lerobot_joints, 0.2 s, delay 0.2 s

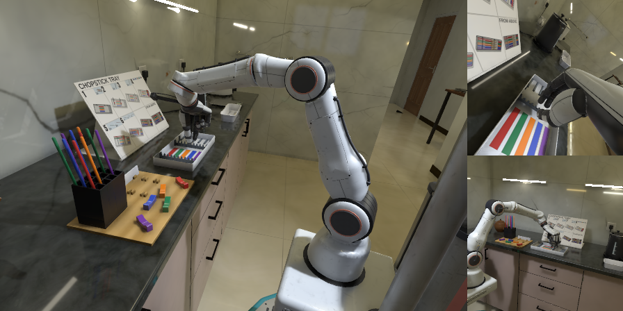R joints 10 23 85 -65 72 64, 684 -254 902, 2 -10 -99, 23 -97 10, 12, tips 21 50 177, 34 83 178, 9 83 178, -14 57 93, -31 56 82. Torso joints 331. Base. Camera 162 647 1309, 31 -85 -42, -92 -37 9
{"j1.pos": 10.5, "j2.pos": 22.5, "j3.pos": 84.7, "j4.pos": -65.1, "j5.pos": 72.3, "j6.pos": 64.4, "grip.pos": 9, "thumb_x.pos": 21.3, "thumb_y.pos": 49.7, "thumb_z.pos": 176.9, "index_x.pos": 34.0, "index_y.pos": 83.3, "index_z.pos": 178.0, "middle_x.pos": 9.3, "middle_y.pos": 83.2, "middle_z.pos": 178.0, "ring_x.pos": -13.8, "ring_y.pos": 57.3, "ring_z.pos": 92.7, "little_x.pos": -30.8, "little_y.pos": 56.2, "little_z.pos": 82.1, "t1.pos": 330.8, "forward.pos": 0.0, "left.pos": 0.0, "turn_left.pos": 0.0}

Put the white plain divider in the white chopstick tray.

{"j1.pos": 4.5, "j2.pos": 14.3, "j3.pos": 92.8, "j4.pos": -59.6, "j5.pos": 62.5, "j6.pos": 56.5, "grip.pos": 9, "thumb_x.pos": 20.7, "thumb_y.pos": 49.4, "thumb_z.pos": 176.9, "index_x.pos": 34.0, "index_y.pos": 83.5, "index_z.pos": 178.0, "middle_x.pos": 9.3, "middle_y.pos": 82.5, "middle_z.pos": 177.9, "ring_x.pos": -13.8, "ring_y.pos": 57.4, "ring_z.pos": 93.3, "little_x.pos": -29.9, "little_y.pos": 55.8, "little_z.pos": 84.1, "t1.pos": 330.8, "forward.pos": 0.1, "left.pos": 0.0, "turn_left.pos": 0.0}
